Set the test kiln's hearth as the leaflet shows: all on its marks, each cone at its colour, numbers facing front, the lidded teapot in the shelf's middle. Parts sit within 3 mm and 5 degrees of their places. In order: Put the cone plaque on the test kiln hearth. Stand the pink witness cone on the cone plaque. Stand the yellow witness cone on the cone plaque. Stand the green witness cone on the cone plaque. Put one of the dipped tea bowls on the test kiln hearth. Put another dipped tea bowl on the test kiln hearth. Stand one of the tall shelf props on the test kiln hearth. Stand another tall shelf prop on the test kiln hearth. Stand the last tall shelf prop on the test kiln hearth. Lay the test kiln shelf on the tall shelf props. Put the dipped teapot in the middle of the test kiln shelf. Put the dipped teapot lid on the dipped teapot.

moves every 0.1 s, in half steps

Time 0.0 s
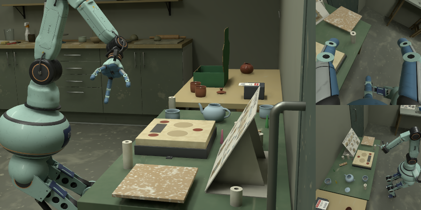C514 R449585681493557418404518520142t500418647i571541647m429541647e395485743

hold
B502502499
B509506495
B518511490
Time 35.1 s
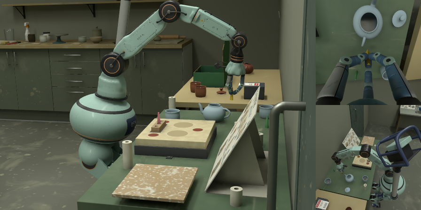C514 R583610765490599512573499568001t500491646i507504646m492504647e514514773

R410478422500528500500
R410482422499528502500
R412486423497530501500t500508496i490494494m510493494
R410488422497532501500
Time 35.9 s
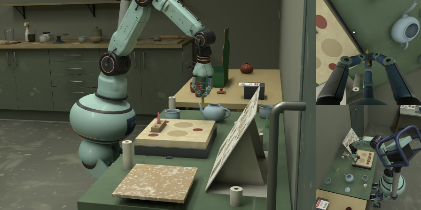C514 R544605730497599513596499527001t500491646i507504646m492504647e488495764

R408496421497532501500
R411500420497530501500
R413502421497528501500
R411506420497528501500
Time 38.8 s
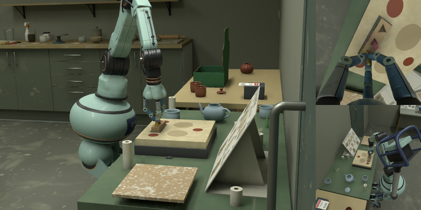C514 R495619686503600509597499478001t500491646i507504646m492504647e475498742

R500506500
hold
hold
Rt500507496i493495496m508495495
Rt500502499i498498499m503498499
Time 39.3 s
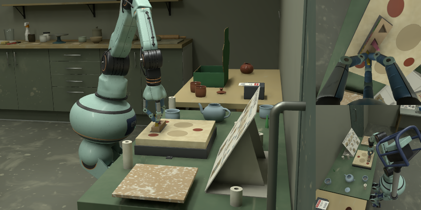C514 R495620686503600509597499478001t500491646i507504646m492504647e475498742

Rt500499500i501501500m499501500
Rt500497500i503502500m497502500
Rt500495500i504503500m496502500
Rt500489500i510506500m491505500
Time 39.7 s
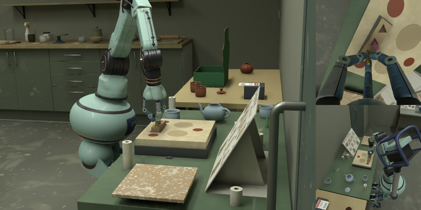C514 R495620686503600509597499478010t500486646i511506647m489506647e475498742

Rt500492500i508505500m493504500
Rt500496500i505503500
hold
hold
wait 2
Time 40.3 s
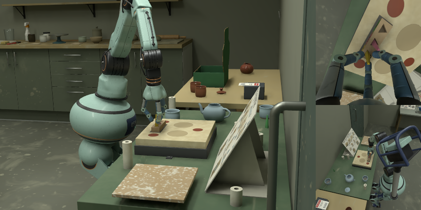C514 R495620686503600509597499478024t500480647i517510647m483510647e475498742

R499490502t500497500i503502500m497502500
R501478503
R504458505497500501500
R512440506
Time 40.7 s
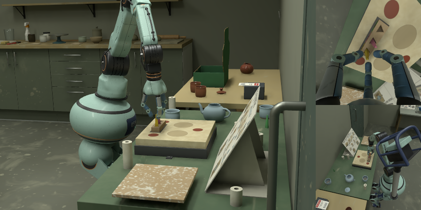C514 R496615686503600508597499478029t500477647i520511647m480511647e474496745

R529432517497502501500
R550436526496504500500
R577450533496506500500
R596468541497506501500
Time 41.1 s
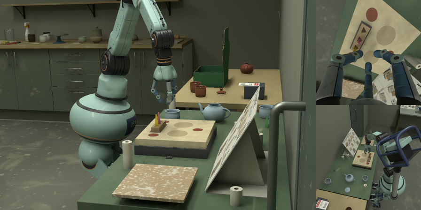C514 R506601692503600505597498475030t500477647i520512647m480512647e474492755

R608482545499510502500
R609492546501516503500
R614498546501520503500
R614502546499524502500
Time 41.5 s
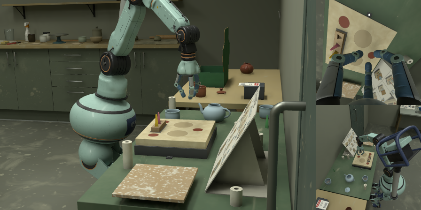C514 R534599703500600503593501462030t500477647i520512647m480512647e481493758

R616506547499528502500
R611510546496532503500
R611514546496534503500
R612514545496536500500
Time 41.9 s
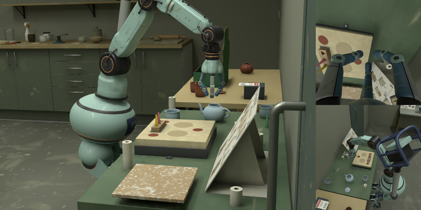C514 R555600712498600501583502444030t500477647i520512647m480512647e493500758

R612516545494540499500
R614520546493542496500
R612524545494540495500
R610528544492540494500
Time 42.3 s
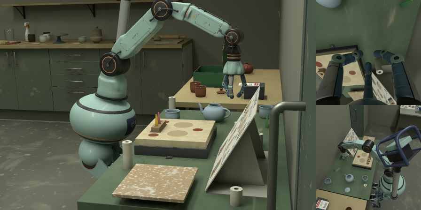C514 R580604723499600496562498421030t500477647i520512647m480512647e507511760

R608532545493540492500
R609536546492540489500
R608542543493538487500
R601548539494536486500
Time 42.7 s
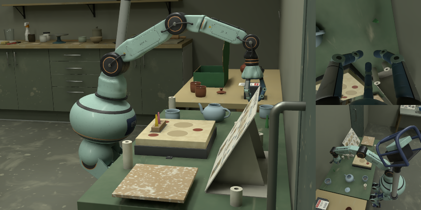C514 R606613734503599490532490406030t500477647i520512647m480512647e521527763

R590554535496532487500
R578560532496526487500
R556558522497520489500
R538554513499516493500
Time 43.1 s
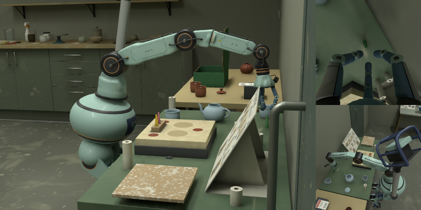C514 R621625741508599487513486402030t500477647i520512647m480512647e531546766

R521540507500510496500
R511526501
R503512499499502497500
hold
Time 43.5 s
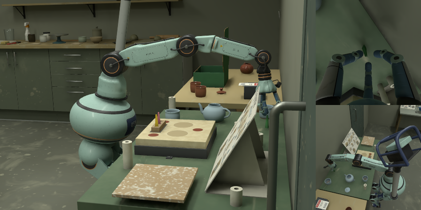C514 R623630741510599486509485402030t500477647i520512647m480512647e533553767

hold
hold
R500508500500502500500t500501500i499499500m501499500
R500518504500504500500t500507497i491495496m509495496
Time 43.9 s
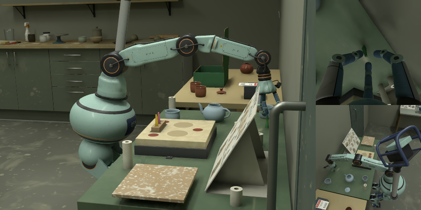C514 R623631741510599486508485401029t500478646i519511647m480511647e533553767

R499526506500506500500t500503500i497498500m503498500
R498530504t500508497i490494495m511494495
R499528502500502500500t500499502i502501502m498501502
R500524500t500505498i493496497m507496497
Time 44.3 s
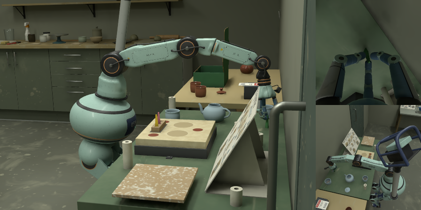C514 R623637742509599486505485401015t500483645i513508645m487507645e534555767

R500516500t500497502i505503503m495503503
R500510500
Rm495503502
hold
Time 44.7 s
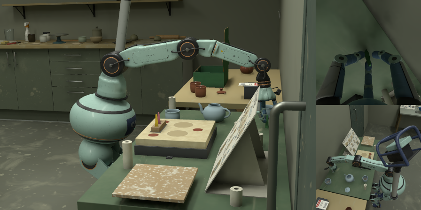C514 R623639742509599486505485401021t500481647i516509647m484509647e534557767

Rt500499500
hold
Rt500505500i495497500m504498500
Rt500505500
Rt500505500i495497500m504498500
Rt500505500i495497500m504497500
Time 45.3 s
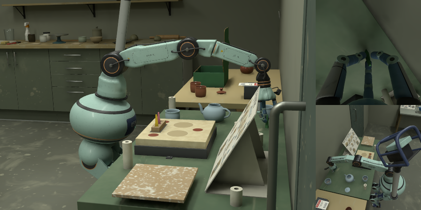C514 R623639742509599486505485401015t500485647i513508647m486508647e534557767

Rt500505500i495497500m504497500
Rt500505500i495497500m505497500
Rt500505500i495497500m505498500
Rt500502499i496498499m501500499
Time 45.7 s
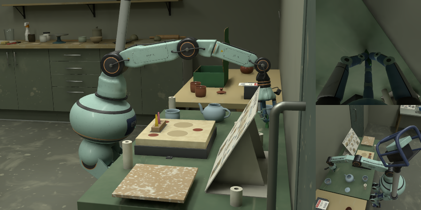C514 R623639742509599486505485401004t500490647i508505648m490505647e534557767

Rt500503498i494497496m505497497
Rt500506496i490494493m509494494
Rt500507496m511494494
R500494500t500506497i493496495m508496495
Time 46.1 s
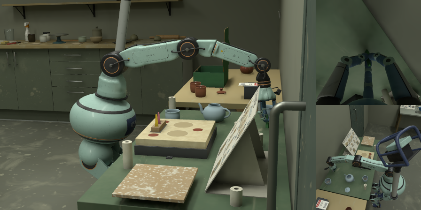C514 R623639742509599486505485401002t500491646i507504647m491504647e534557767

R500486500i493496496
R500476500
R500466500
R500458500
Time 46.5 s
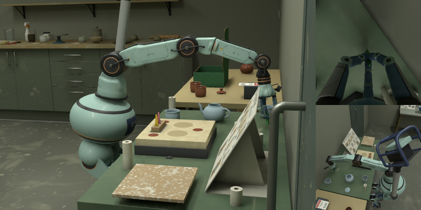C514 R623634742509599486505485401002t500491646i507504647m491505646e534554767

R500454500
R499462502i492495495m508495495
R499472502
R500486500t500506497i491495495m509495495
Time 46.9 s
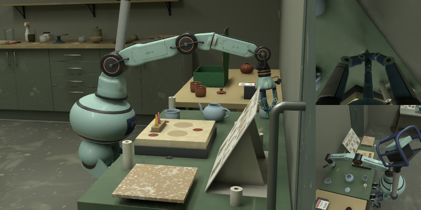C514 R623626742509599486505485401002t500491646i507504646m491505646e533550768

hold
hold
Rt500507497
R498496499t500507496i491495494
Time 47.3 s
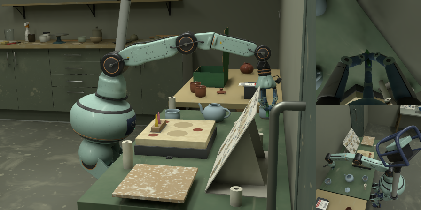C514 R623625742509599486505485401002t500492646i507504646m491505646e533550768

R490484497500502500500m510494494
R477468492500506500500i490494494
R454454485500510500500
R431446477502512501500
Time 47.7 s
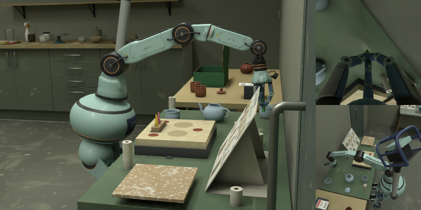C514 R616618740509599485500485401001t500492646i507504646m491505646e529539767

R409448471502514501500t500508496m511494494
R392456469502518501500
R384466467501522503500
R382472466503522504500
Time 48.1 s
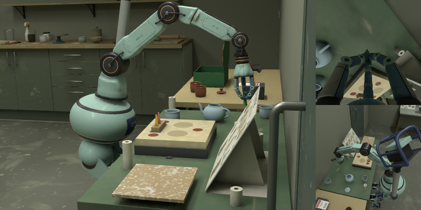C514 R592609732507599485486486402001t500492646i507504646m491505646e513515766

R384480467503522504500
R381482465501526503500
R381486465502526501500
R381490465504526502500
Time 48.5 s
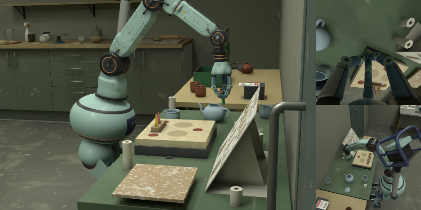C514 R566605725504599486468488406001t500492646i507504646m491505646e497500766

R382492463503526504500
R382494463503526504500
R382498466501526503500
R381502465501526503500
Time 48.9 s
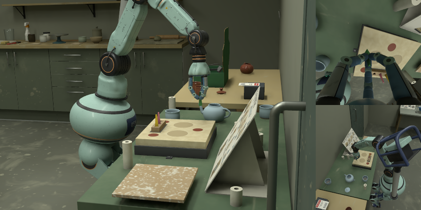C514 R543604718501599487453489412001t500492646i507504646m491505646e484492767

R382506463502524501500
R384510462502522501500
R391514466501518503500
R399518470501516503500
